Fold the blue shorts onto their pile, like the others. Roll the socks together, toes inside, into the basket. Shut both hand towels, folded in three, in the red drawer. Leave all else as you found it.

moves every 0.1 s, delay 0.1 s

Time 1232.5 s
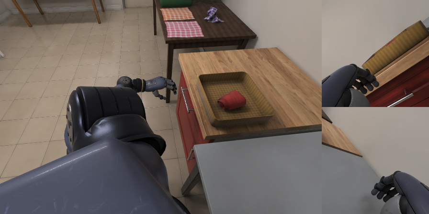C552 R619615213531590532562456564040t515520624i521574625m504574625r488575622l472577609e564560109 L509641376557582511420558485047t514484624i521422625m504422625r487421622l472419610e433625298 E562552

L488482484499501505500
L492488489500501503500
L497494495t500501500
hold
hold
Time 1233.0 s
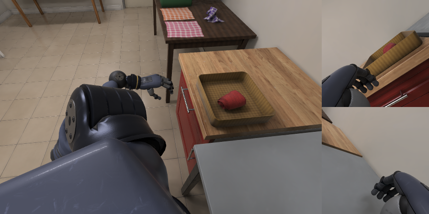C552 R619615213531590532562456564040t515520624i521574625m504574625r488575622l472577609e564560109 L505635371552585510417553485050t515486624i521421626m504421625r487420621l472419610e427621295 E562552

E499500
E489499
E471496
E446492
E420488
E395484
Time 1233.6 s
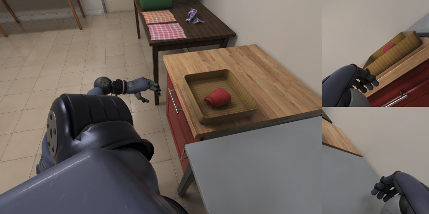C551 R621616236524590537549456575040t515520624i521574625m504574625r488575622l472577609e586560124 L478636369549585520421553469050t515486624i521421626m504421625r487420621l472419610e416622280 E551550

E373481
E355478
E341476
E331474
E326473
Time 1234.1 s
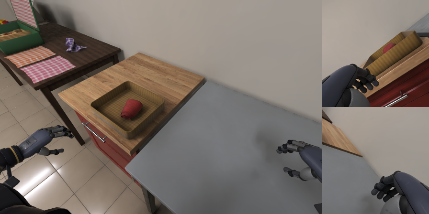C544 R581618320490590543481456588040t515520624i521574625m504574625r488575622l472577609e638563217 L386638312520585549467553422050t515486624i521421626m504421625r487420621l472419610e407624205 E505543

E327474
E333475
E343476
E357478
E376481
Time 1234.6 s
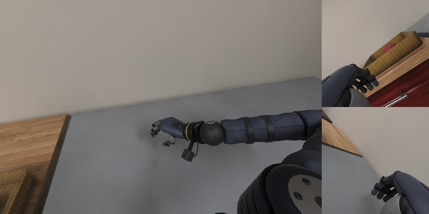C536 R489620351462590522422456545040t515520624i521574625m504574625r488575622l472577609e604565322 L364641202478585548535553423050t515486624i521421626m504421625r487420621l472419610e456627145 E458536

E399485
E425489
E453493
hold
hold
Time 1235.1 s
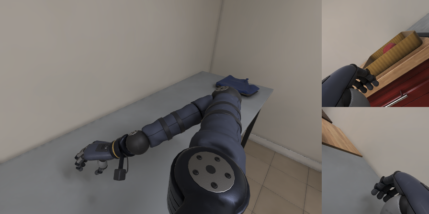C532 R435622333456590502410456504040t515520624i521574625m504574625r488575622l472577609e550566360 L392642143458585533566553447050t515486624i521421626m504421625r487420621l472419610e500628134 E431532

hold
hold
hold
hold
hold
